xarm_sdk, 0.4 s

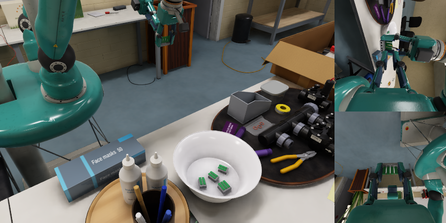R 410 -294 993, 3 34 -94, -100 9 0, 37. L 411 -243 1038, -7 -87 -49, -5 -49 87, 13. Camera -48 -964 1295, 46 65 -61, 82 -57 0
right.set_servo_cartesian([409.9, -294.0, 993.0, -179.9, 19.7, -95.1])
right.set_gripper_position(331)
left.set_servo_cartesian([410.6, -242.7, 1038.3, 119.4, -0.2, -5.0])
left.set_gripper_position(117)

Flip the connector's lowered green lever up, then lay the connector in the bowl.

right.set_servo_cartesian([391.8, -333.4, 988.4, -180.1, 18.0, -94.7])
right.set_gripper_position(244)
left.set_servo_cartesian([413.2, -209.9, 1056.7, 119.5, -0.2, -5.0])
left.set_gripper_position(471)
